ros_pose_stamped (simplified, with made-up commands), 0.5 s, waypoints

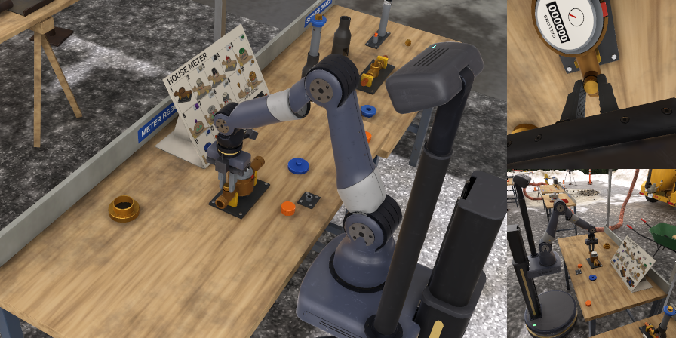R 479 -27 98, 0 0 -100, -100 -2 0, 19. Base. Camera -198 1167 1314, 34 -68 -64, -87 -49 6
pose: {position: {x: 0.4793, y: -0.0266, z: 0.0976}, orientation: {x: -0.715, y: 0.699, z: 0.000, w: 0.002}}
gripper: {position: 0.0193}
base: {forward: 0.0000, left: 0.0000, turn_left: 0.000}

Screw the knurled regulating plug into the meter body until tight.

pose: {position: {x: 0.4790, y: -0.0270, z: 0.0970}, orientation: {x: -0.248, y: 0.969, z: 0.004, w: 0.002}}
gripper: {position: 0.0000}
base: {forward: 0.0001, left: 0.0001, turn_left: 0.000}
